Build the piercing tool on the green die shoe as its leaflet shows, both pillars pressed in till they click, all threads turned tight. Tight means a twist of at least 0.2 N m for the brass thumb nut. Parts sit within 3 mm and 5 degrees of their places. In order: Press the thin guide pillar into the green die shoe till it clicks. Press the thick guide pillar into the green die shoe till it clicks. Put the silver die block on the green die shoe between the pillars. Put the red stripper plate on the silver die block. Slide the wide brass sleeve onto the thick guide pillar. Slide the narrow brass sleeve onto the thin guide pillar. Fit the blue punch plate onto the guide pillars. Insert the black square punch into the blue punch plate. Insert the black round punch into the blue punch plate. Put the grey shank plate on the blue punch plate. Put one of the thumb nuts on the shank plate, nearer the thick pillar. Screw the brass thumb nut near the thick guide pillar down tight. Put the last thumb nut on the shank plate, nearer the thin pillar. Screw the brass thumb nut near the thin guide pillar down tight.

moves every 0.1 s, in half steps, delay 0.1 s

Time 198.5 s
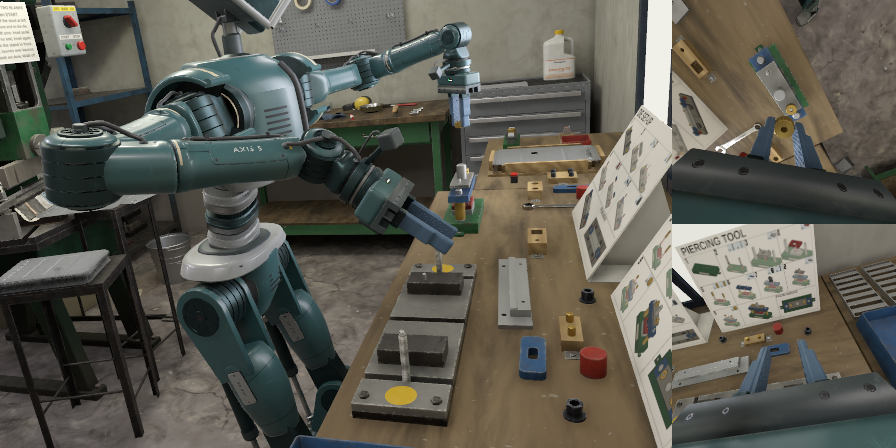C518 R528569435577559476470500404038e418527416 L568566618500600500438500578026e513525665

L483582453498408499500
L486580456498412499500
L488568464498424501500
L492550473498442501500
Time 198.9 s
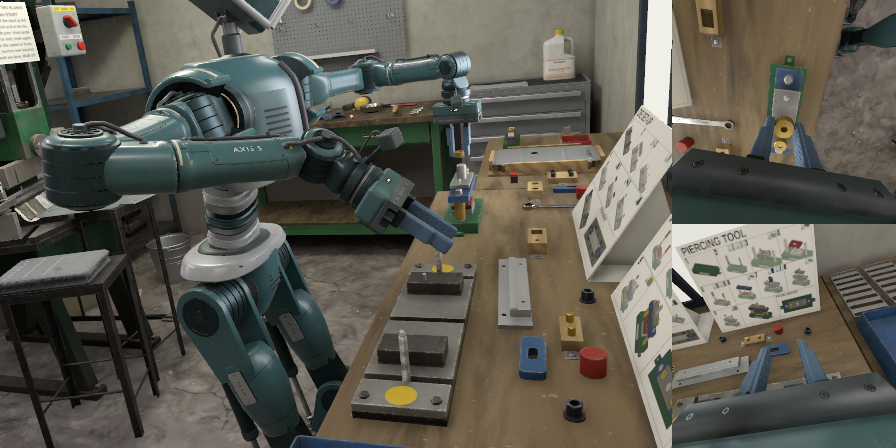C518 R528569435577559476470500404038e418527416 L564582608500600500403500524026e516530663

L496530485498464499500
L498512492499484498500
L499504498500494500500
hold
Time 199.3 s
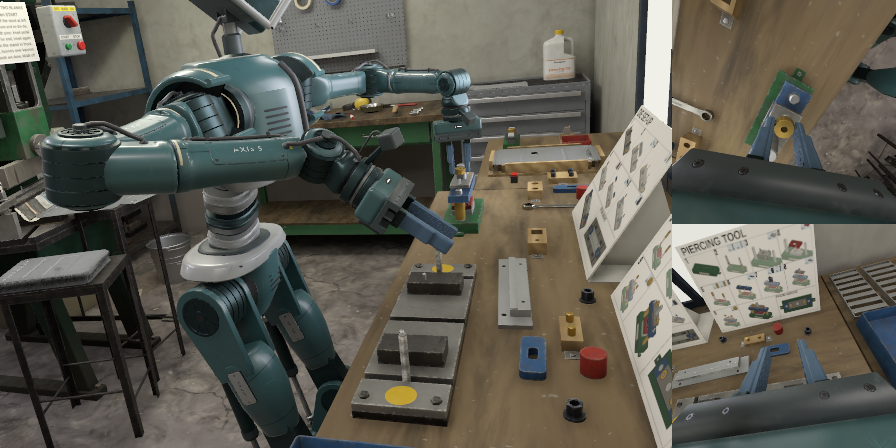C518 R528569435577559476470500404038e418527416 L564588605501600500400501501026e516531662

hold
hold
L499504502
L497510503501500502500
L497512503
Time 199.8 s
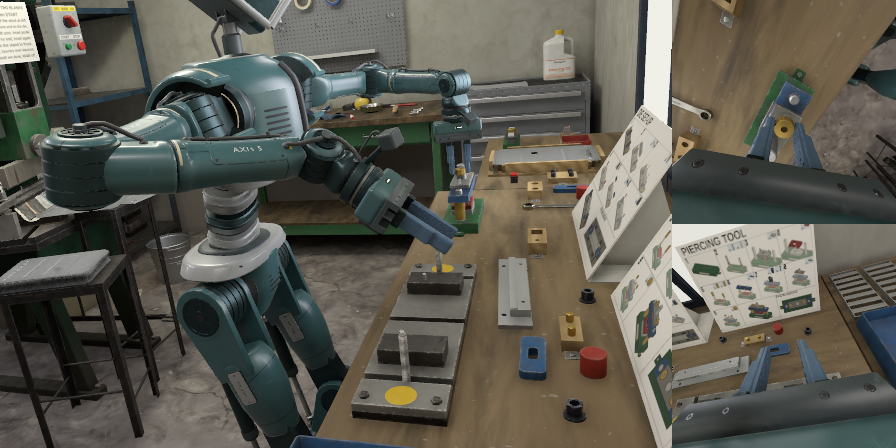C518 R528569435577559476470500404038e418527416 L563589605500600500400500501026e516531662

L498510501
hold
hold
hold
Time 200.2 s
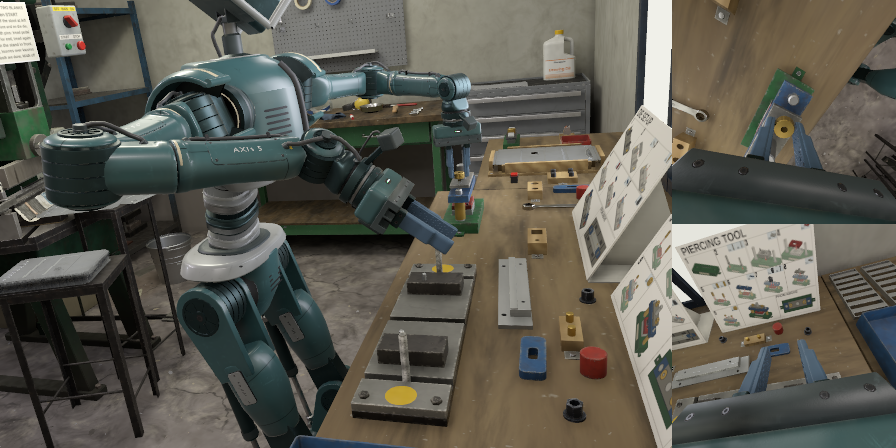C518 R528569435577559476470500404038e418527416 L563591605499600500400499501026e516531662

L500502500
L500504500
L500506500
L500506500
L500508500498500501500
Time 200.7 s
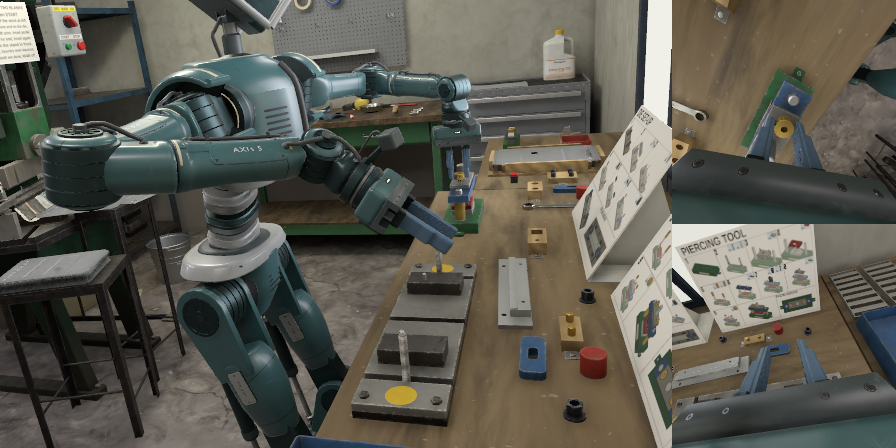C518 R528569435577559476470500404038e418527416 L563592605499600500400499501026e516532662

L500510500e499492502
Le500496500
L500502500
hold
